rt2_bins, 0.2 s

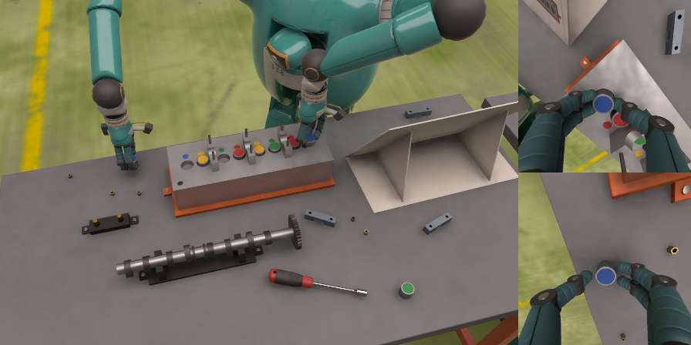R 523 -319 31, 0 0 -100, 87 49 0, 34, tips 0 -26 145, 12 25 147, -12 25 147. L 316 121 115, 0 0 -100, 100 -10 0, 22, tips 0 20 145, 12 -20 146, -12 -19 146. Base. Camera 1098 368 991, -56 -28 -78, -44 90 -1

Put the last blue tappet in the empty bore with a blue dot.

0 128 128 128 128 128 128 198 128 128 128 128 129 128 128 128 128 128 128 128 128 128 128 209 128 134 130 128 123 129 128 124 129 128 128 128
